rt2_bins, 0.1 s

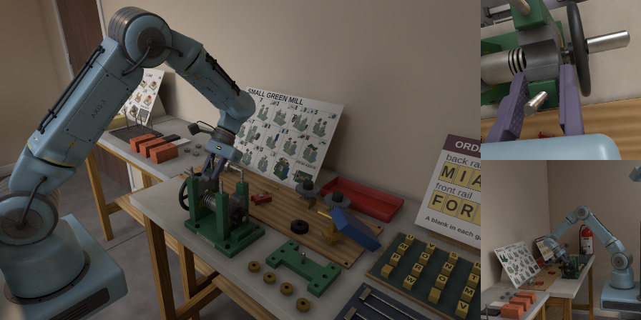R 461 -74 988, -62 1 -79, 0 100 1, 31. Base. Camera 0 -670 1369, 64 64 -42, 71 -71 -1

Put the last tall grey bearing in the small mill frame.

0 128 128 126 128 128 128 254 128 128 128
